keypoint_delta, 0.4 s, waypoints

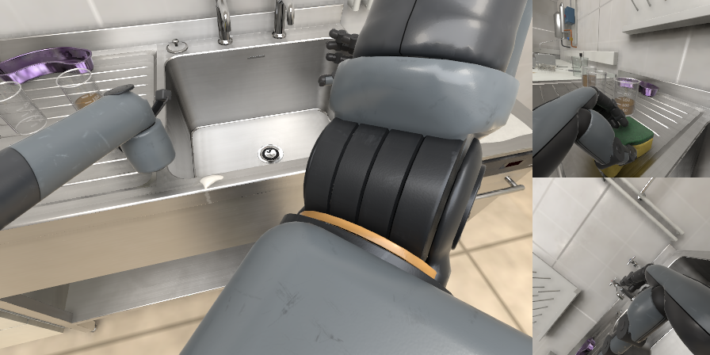R 113 258 453, -97 -2 25, 25 -7 96, 96, tips 17 -13 122, 29 106 124, 6 107 125, -18 107 121. L -309 417 479, -11 65 75, 96 28 -10, 34, tips 17 -17 124, 25 -64 124, 6 -72 125, -15 -70 122. Camera 451, 0 80 60, 100 0 0

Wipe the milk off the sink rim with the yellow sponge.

R500500500 L499464494494496500520504500t499495500i500499500m500505498r500502500
